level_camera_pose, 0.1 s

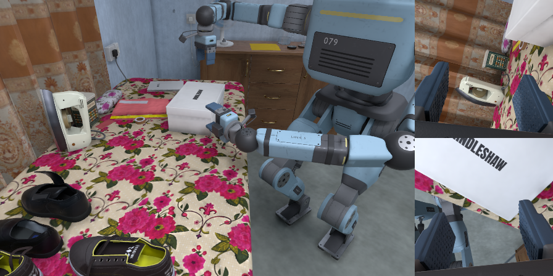R -8 316 1160, 0 100 0, -53 0 85, 70. L 16 418 816, -61 -7 79, 1 99 10, 70. Camera 1349, 0 53 85, 100 0 0
R498579540500600500447500585070 L504605454439493579501599510070

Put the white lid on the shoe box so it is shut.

done
